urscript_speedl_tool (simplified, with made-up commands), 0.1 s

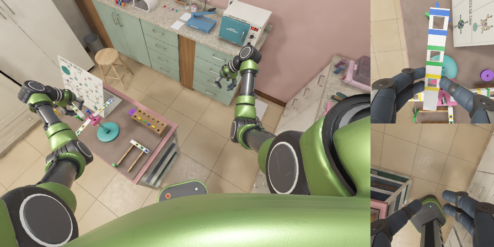R 229 712 583, 4 100 1, 98 -4 -17, 30, tips 0 -24 145, 12 23 147, -12 23 147. L -599 734 439, -14 99 1, 67 9 74, 16, tips 0 17 144, 12 -16 146, -12 -16 146. Base. Camera 1020, 0 90 44, 100 0 0

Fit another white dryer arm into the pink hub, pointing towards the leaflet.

right: speedl(in_tool([0.000, 0.000, 0.000, 0.00, 0.00, 0.00]), a=5)
right: rq_move(194)
right: set_thumb([0.000, 0.000, 0.000])
right: set_index([0.000, 0.000, 0.000])
right: set_middle([0.000, 0.000, 0.000])
left: speedl(in_tool([0.002, 0.046, 0.059, -0.07, -0.31, -0.38]), a=5)
left: rq_move(253)
left: set_thumb([0.000, 0.000, 0.000])
left: set_index([0.000, 0.000, 0.000])
left: set_middle([0.000, 0.000, 0.000])
set_base([0.000, 0.000, 0.00])
